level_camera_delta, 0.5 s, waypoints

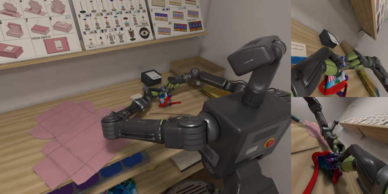R 152 649 996, -54 83 -16, -79 -56 -25, 0, tips 14 40 125, 24 48 125, 6 51 126, -10 43 56, -22 42 51. L 124 633 979, 92 14 36, 36 1 -93, 0, tips 15 -41 124, 24 -51 125, 6 -50 124, -10 -43 56, -22 -42 51. Base. Camera 1466, 1 57 82, 100 -2 0

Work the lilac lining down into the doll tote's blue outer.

R500509500t507545473i492479489m497477485r500500500l500500500 L500500500500500500501t506460475i494522488m499518488r499500500l501501501
